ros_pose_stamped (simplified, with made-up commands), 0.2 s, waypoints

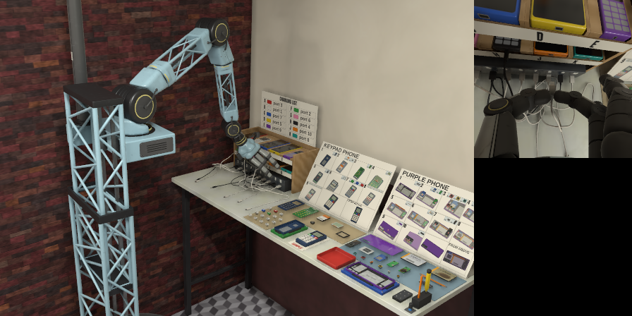R 772 104 114, 57 -12 -81, 0 -99 15, 4, tips 0 -16 158, 30 94 176, 0 11 161, -30 95 176. Camera -784 -1840 1063, 55 76 -34, 81 -58 1
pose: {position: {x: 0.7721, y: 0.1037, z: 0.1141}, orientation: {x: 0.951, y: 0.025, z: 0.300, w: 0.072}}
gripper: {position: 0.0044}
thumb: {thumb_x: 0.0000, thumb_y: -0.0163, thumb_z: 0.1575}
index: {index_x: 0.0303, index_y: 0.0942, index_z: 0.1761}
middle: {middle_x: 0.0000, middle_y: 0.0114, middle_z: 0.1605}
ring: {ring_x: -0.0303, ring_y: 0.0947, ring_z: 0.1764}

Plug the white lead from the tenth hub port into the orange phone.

pose: {position: {x: 0.8018, y: 0.1090, z: 0.1051}, orientation: {x: 0.946, y: -0.044, z: 0.320, w: 0.034}}
gripper: {position: 0.0000}
thumb: {thumb_x: 0.0000, thumb_y: -0.0077, thumb_z: 0.1525}
middle: {middle_x: 0.0000, middle_y: -0.0034, middle_z: 0.1518}
